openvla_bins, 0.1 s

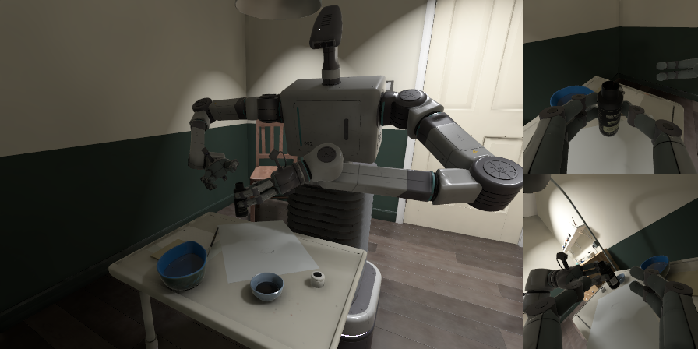R -119 4 786, 25 22 -94, -83 55 -10, 53, tips 0 -36 145, 12 35 147, -12 35 147. L -50 56 681, -93 38 4, -4 -19 98, 26, tips 0 21 145, 12 -23 147, -12 -23 147. Camera 380, -1 -96 -27

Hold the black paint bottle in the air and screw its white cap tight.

133 134 130 125 125 149 108 128 128 128 128 128 128 128 128 128 125 125 134 131 131 130 24 128 128 128 128 128 128 128 128 128
